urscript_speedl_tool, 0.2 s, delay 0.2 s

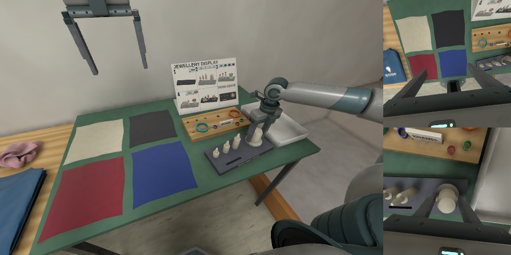R 312 519 483, 0 100 0, 94 0 35, 66. L -210 159 433, 0 100 0, 94 0 35, 128. Base. Head -20 43. Camera 569, 0 68 73, 100 0 0

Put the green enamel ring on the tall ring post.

speedl(in_tool([-0.001, 0.001, -0.140, 0.00, 0.00, 0.00]), a=5) # right
rq_move(123) # right
speedl(in_tool([0.000, 0.000, 0.000, 0.00, 0.00, 0.00]), a=5) # left
rq_move(0) # left
set_base([0.000, 0.000, 0.00])
set_head([0.00, 0.00])
